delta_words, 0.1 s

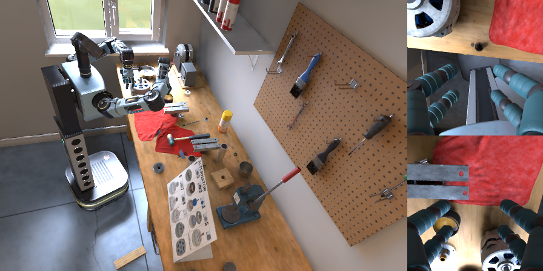R -78 1080 1353, 0 100 0, -93 0 -36, 58, tips 19 -37 131, 19 38 131, -19 38 131, -19 -38 131. L -302 1082 1385, 0 100 0, 45 0 -89, 42, tips 19 29 131, 19 -28 131, -19 -29 131, -19 29 131. Base. Camera 1281, 14 72 68, 98 -19 0

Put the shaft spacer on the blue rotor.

R right 0 open 1t500500500i500500500m500500500r500500500 L right 0 open 1t500500500i500500500m500500500r500500500 B496514463
